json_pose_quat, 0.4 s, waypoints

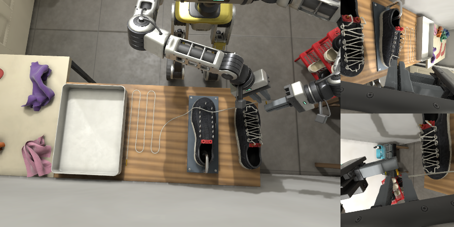R 483 175 1133, 24 71 -66, 21 -70 -68, 20. L 515 198 1126, 24 -71 -66, -24 -70 67, 3. Base. Camera 687 -129 1866, -18 -2 -98, -5 100 -1
{"right": {"position": [0.483, 0.175, 1.133], "rotation": [0.381, -0.910, -0.050, -0.152], "gripper": 0.020}, "left": {"position": [0.515, 0.198, 1.126], "rotation": [0.379, 0.909, -0.066, 0.158], "gripper": 0.003}, "base": [0.000, 0.000, 0.000]}

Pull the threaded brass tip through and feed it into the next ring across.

{"right": {"position": [0.486, 0.188, 1.117]}, "left": {"rotation": [0.378, 0.910, -0.066, 0.158], "gripper": 0.000}}
